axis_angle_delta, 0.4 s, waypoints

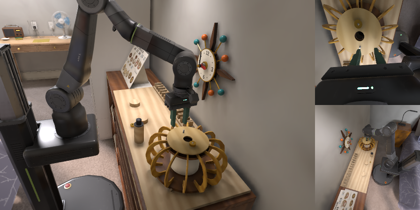R 479 -293 230, 0 0 -100, -100 -9 0, 40. Base. Camera 196 -855 655, 28 82 -49, 95 -31 4

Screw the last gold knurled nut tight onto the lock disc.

position: -4.6 11.1 -0.5; rotation: 0.01 0.01 1.00 36.5
base: 0.0 0.0 0.0
